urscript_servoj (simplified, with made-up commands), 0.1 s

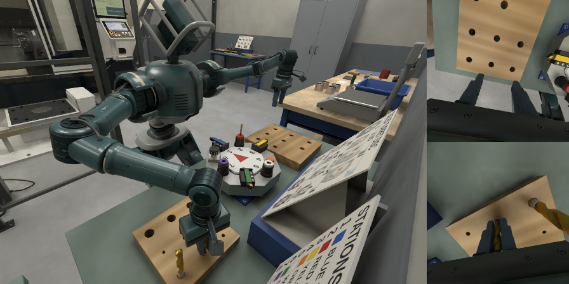R joints 95 57 -105 84 -86 80 -131, 508 -365 863, 0 0 -100, -39 -92 0, 12. L joints 102 70 -78 111 103 -110 35, 387 338 1037, -1 0 -100, -13 -99 0, 53. Torso joints 336. Base. Camera 687 -593 1350, -51 69 -51, 79 61 4
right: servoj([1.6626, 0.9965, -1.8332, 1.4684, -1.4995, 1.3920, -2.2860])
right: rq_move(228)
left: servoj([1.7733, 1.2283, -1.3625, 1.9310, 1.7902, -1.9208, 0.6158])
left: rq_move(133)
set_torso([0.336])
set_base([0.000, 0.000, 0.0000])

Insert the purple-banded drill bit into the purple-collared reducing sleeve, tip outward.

right: rq_move(255)
